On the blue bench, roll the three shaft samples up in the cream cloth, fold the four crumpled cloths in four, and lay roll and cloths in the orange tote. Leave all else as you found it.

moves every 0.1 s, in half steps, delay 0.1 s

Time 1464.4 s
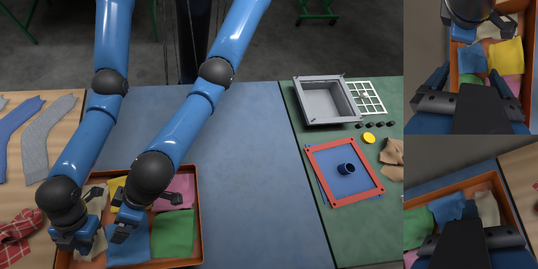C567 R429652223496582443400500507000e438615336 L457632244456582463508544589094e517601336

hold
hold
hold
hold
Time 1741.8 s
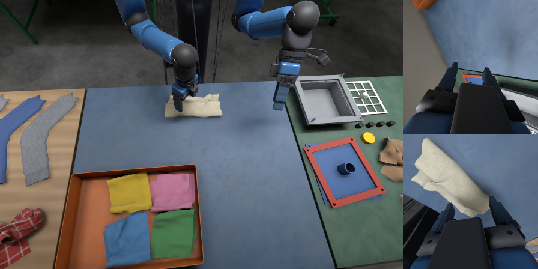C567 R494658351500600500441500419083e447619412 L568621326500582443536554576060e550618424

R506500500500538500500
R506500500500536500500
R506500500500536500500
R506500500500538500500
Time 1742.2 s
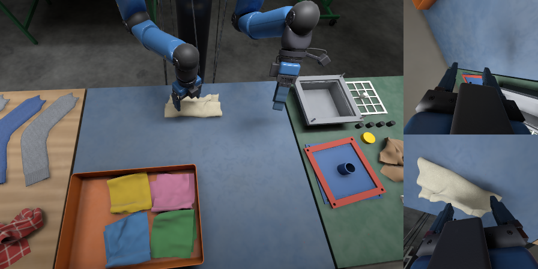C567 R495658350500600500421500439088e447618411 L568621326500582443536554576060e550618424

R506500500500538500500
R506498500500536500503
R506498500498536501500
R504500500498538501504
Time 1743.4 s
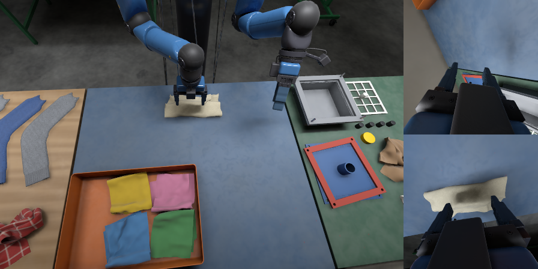C567 R498658350498600499400498499092e449618410 L568621326500582443536554576060e550618424

R504500500498538501500
R504502500498536501500
R504502500496536501500
R504500500496538501500
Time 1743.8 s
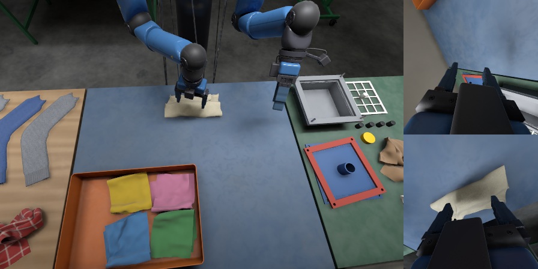C567 R499658350497600498404498527092e449618410 L568621326500582443536554576060e550618424

R504500499499538503500
R504500499499536503500
R504500500496536501500
R504502500496536501500
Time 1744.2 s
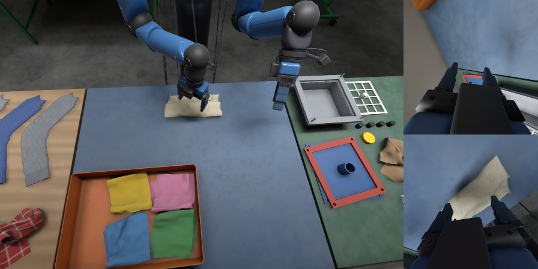C567 R500659350494600497416497553092e450618409 L568621326500582443536554576060e550618424

R504502500497538503500
R504500500497538503500
R503500501497536503500
R503502501497536503500
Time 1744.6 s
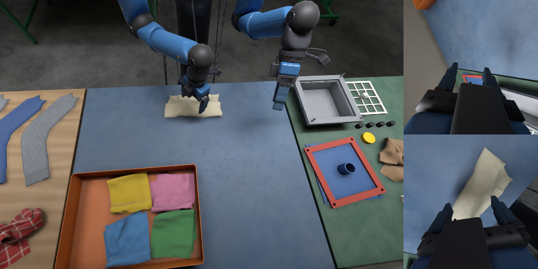C567 R501659350491600497434497575092e451618408 L568621326500582443536554576060e550618424

R504502500497536503500
R504502500497536503500
R504502499496538501500
R502504499496538501500
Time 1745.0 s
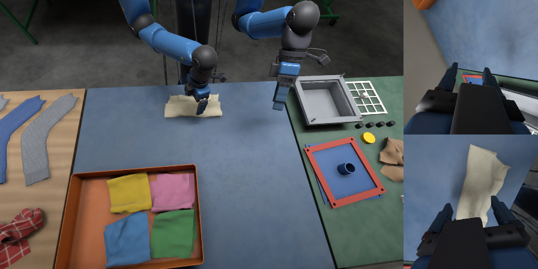C567 R502660350488599497458497591092e453618407 L568621326500582443536554576060e550618424

R503504501497536503500
R504506500497536503500
R504508500499536503500
R503510501498530501500
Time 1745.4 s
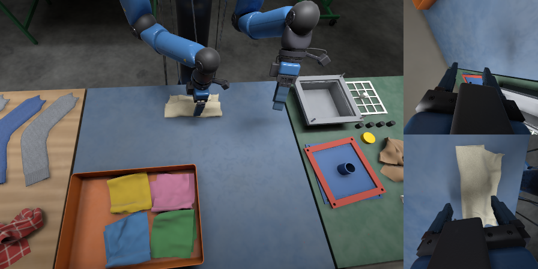C567 R503661350485599499489499599092e455618405 L568621326500582443536554576060e550618424

R503514501498524501500
R501518502498516501500
R500518500
R500512500500502500500
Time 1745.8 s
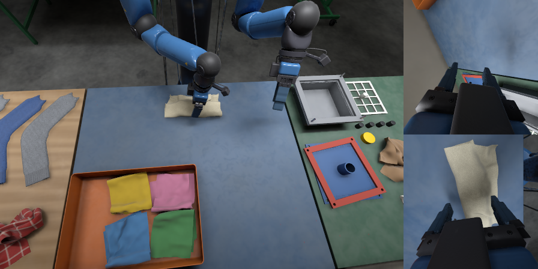C567 R503664350484599500501500600092e455618405 L568621326500582443536554576060e550618424

hold
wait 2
R501502502500500500497
R500506504500500500486
R500510504
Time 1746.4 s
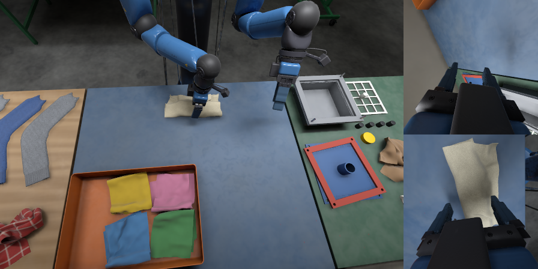C567 R503666350484599500502500600092e455618405 L568621326500582443536554576060e550618424

R500514504
R500518504
R499518503
R501518502
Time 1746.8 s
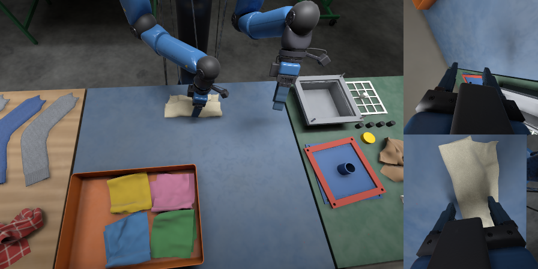C567 R503669351484599500502500600078e454618406 L568621326500582443536554576060e550618424

R500518500
R498518501
R500516500
R500512500
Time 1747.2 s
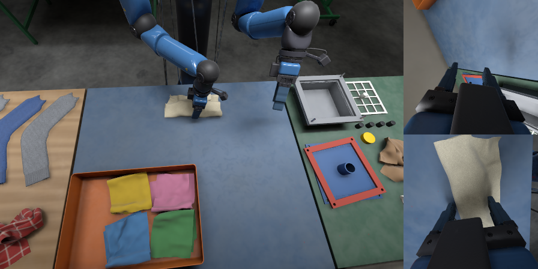C567 R503673351484599500502500600078e454618406 L568621326500582443536554576060e550618424

R500508500
hold
hold
hold
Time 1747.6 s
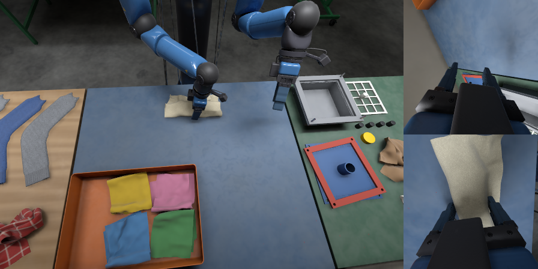C567 R503675351484599500502500600078e454618406 L568621326500582443536554576060e550618424

R500500500500500500497
hold
R499500498500500500496
hold
R500498500500500500497
R502498499
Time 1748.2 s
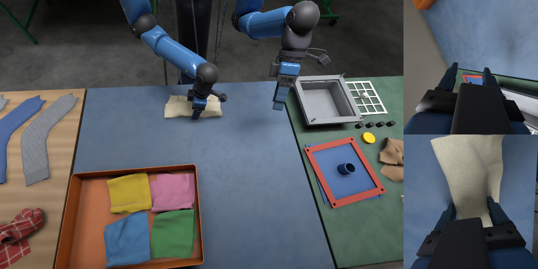C567 R503675351484599500502500600074e454618406 L568621326500582443536554576060e550618424

R502500499500500500497
hold
hold
hold
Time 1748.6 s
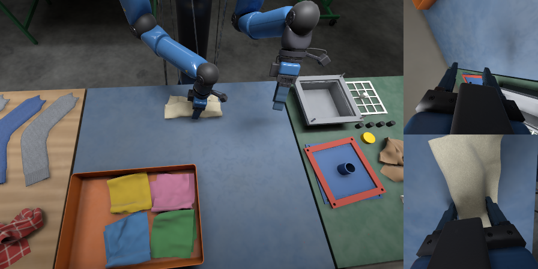C567 R503675351484599501502500600068e454618406 L568621326500582443536554576060e550618424

R500500500500500500497
R499500498500500500496
hold
R500500500500500500497
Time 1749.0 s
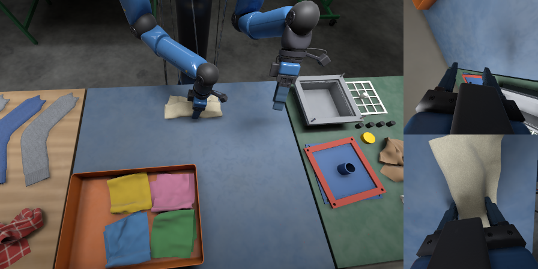C567 R503675351484599501502500600064e454618406 L568621326500582443536554576060e550618424

hold
hold
R500498500500500500497
R499498498
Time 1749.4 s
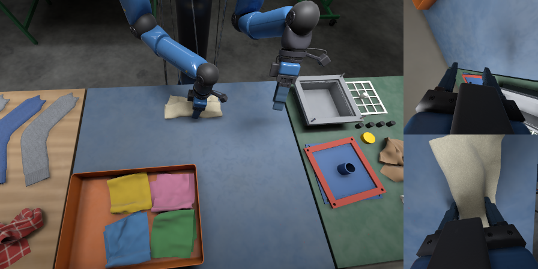C567 R503675351484599501502500600059e454618406 L568621326500582443536554576060e550618424

R499500498500500500497
hold
hold
hold
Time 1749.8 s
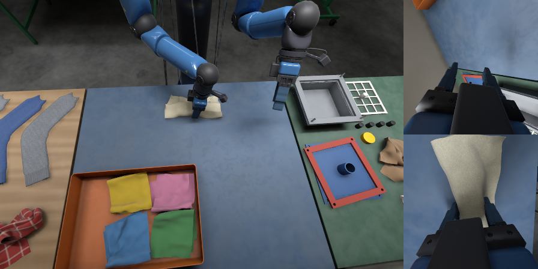C567 R503675351484599501502500600058e454618405 L568621326500582443536554576060e550618424

hold
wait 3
R500498500500500500497
R500496500
R500494500
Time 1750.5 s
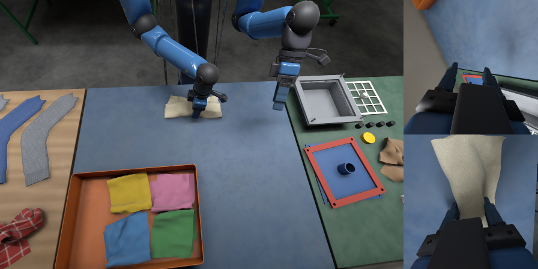C567 R503674351484599501502500600057e454618405 L568621326500582443536554576060e550618424

R500492500
R500490500
R500488500
R500488500
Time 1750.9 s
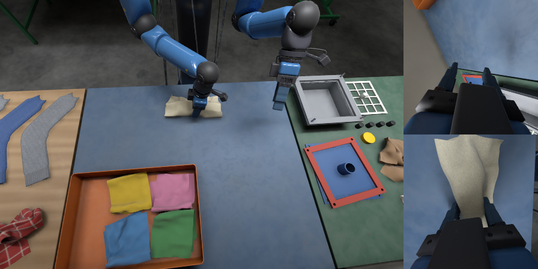C567 R503673351484599500502500600056e454618405 L568621326500582443536554576060e550618424

R500486500
R500486500
R500490500
R500492500
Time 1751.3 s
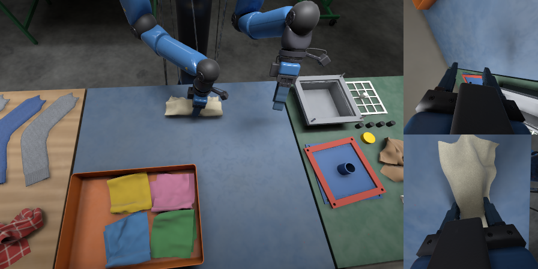C567 R503670351484599500502500600056e454618405 L568621326500582443536554576060e550618424

R500494500
hold
hold
R500494500500498500500
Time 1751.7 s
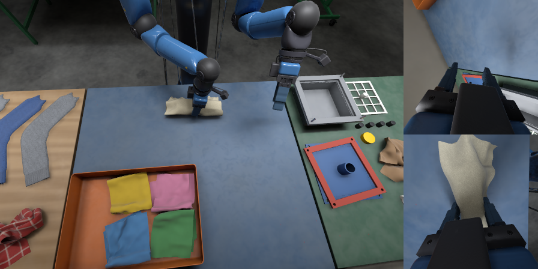C567 R503669351484599501502500600056e455618405 L568621326500582443536554576060e550618424

R497490499
R496484495500496500500
R493478494500494500500
R487476490500490500500
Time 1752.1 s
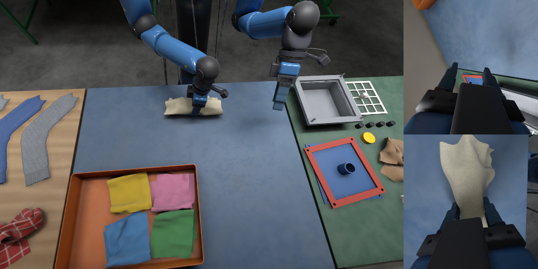C567 R502667350484599500499500600056e454618405 L568621326500582443536554576060e550618424

R481476484500486500500
R474476478500482500500
R470478473500478500500
R467480472500478500500
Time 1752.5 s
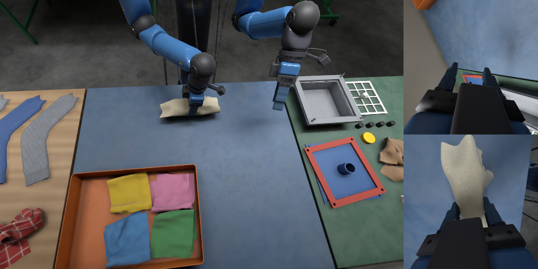C567 R498662346485599498487500599056e454618405 L568621326500582443536554576060e550618424

R467482472500478500500
R467482472499478503500
R467484472499478503500
R469484471500478500500
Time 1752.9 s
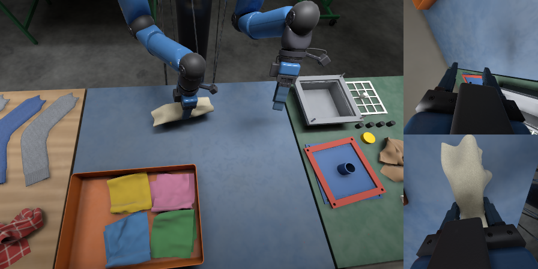C567 R490658340485599495471500596056e453618405 L568621326500582443536554576060e550618424

R469482471500478500500
R467484472500478500500
R467486470500478500500
R467484470500478500500
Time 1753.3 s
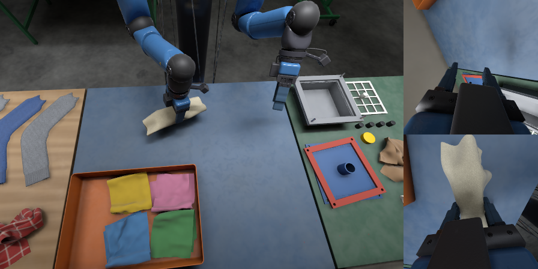C567 R483655333486599493455500589056e452618404 L568621326500582443536554576060e550618424

R467484472498478501500
R467486472498478501500
R467486472501478502500
R467486470501478502500
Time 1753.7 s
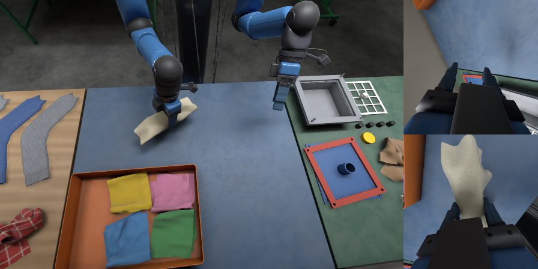C567 R476651327488599491440500580056e451618402 L568621326500582443536554576060e550618424

R467488470500478500500
R467488472500478500500
R467486472498478501500
R467486470498478501500
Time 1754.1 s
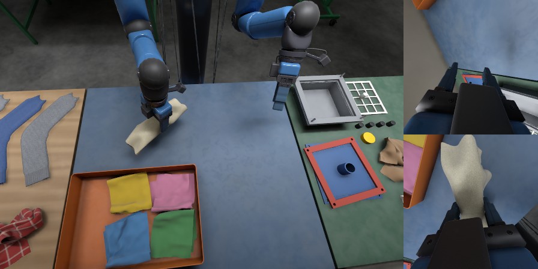C567 R468648320490599489426500567056e451617398 L568621326500582443536554576060e550618424

R467486470500478500500
R467488470500478500500
R468490468500478500500
R466490464500478500500
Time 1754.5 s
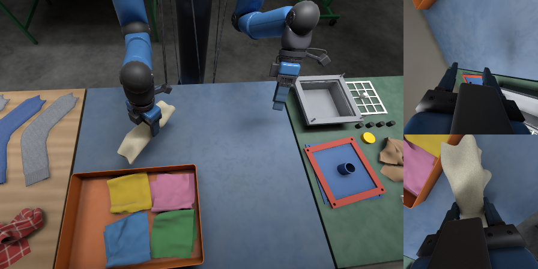C567 R461646314492599487417500556056e450616395 L568621326500582443536554576060e550618424

R465490460499478503500
R467492460499480503500
R468496459500482500500
R468496457500482500500
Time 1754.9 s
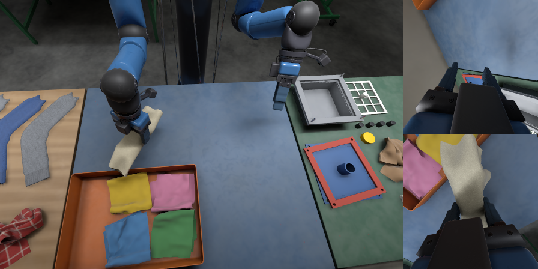C567 R454645305493599486409500542056e449615389 L568621326500582443536554576060e550618424

R468496457500482500500
R470498458500484500500
R470498458498484501500
R470496458498484501500
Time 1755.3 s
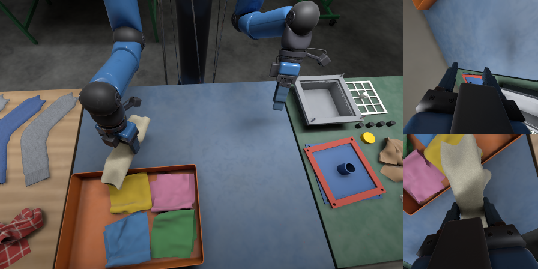C567 R447645296495599486404500529056e447612381 L568621326500582443536554576060e550618424

R470496456500484500500
R471498455500482500500
R471498455500484500500
R473498455498486501500
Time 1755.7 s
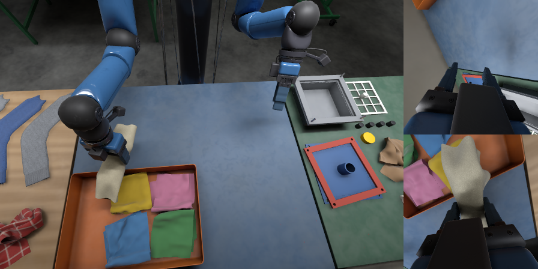C567 R440644286498599485401500516056e444609373 L568621326500582443536554576060e550618424

R475496454498486501500
R479498452500488500500
R481498452500490500500
R483498451498490501500
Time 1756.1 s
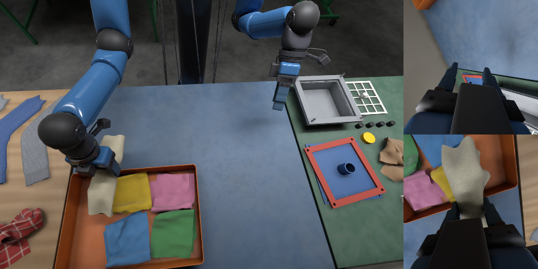C567 R435644275499599485400500507056e442603364 L568621326500582442536554576060e550618424

R484500450498490501500
R486500449500492500500
R487498451500492500500
R488498455498492501500
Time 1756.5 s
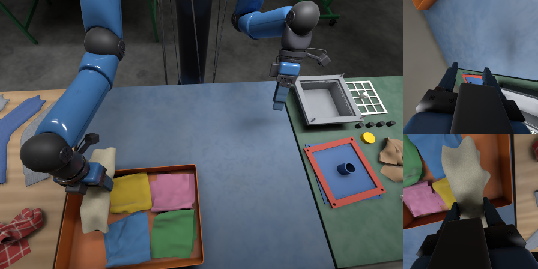C567 R432645264500599485400500500056e440595354 L568621326500582443536554576060e550618424

R489498461498494501500
R492498469500496500500
R493498477500496500500
R495498483
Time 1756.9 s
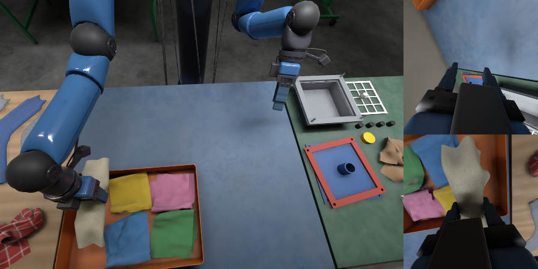C567 R430645256501599485400500495056e438587345 L568621326500582443536554576060e550618424

R497498488
hold
hold
R501500502500498500500
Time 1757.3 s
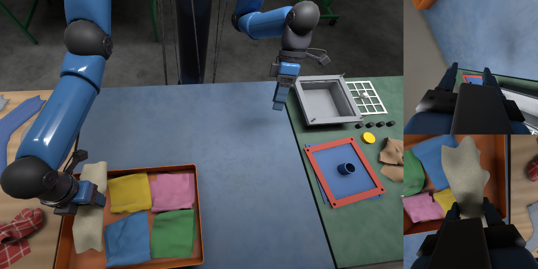C567 R429645254501599485400500494056e437583342 L568621326500582443536554576060e550618424

hold
R500498500
hold
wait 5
L500504500
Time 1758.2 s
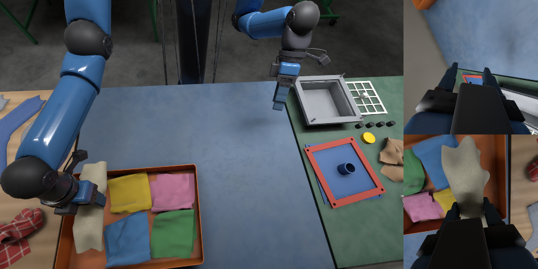C567 R429645254501599485400500494056e437583342 L568621326500582443536554576060e550618424

Re499514503 L500508500e500512500
Re499522503 L501514502e500518496
R500496500e499524503 L501518502e499522498
Re500522500 L500522500e500522500
